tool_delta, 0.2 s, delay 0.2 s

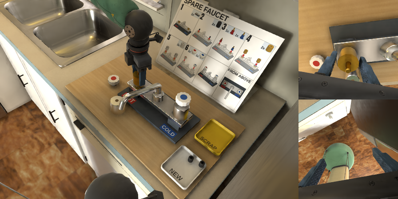R -50 594 113, 0 100 0, 53 0 -85, 110. L -21 559 595, 0 100 0, 42 0 -91, 52. Base. Camera 1575, 2 75 66, 100 -3 0

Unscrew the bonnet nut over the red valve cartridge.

R500500500500500500500 L500500500501500550478 B500500500
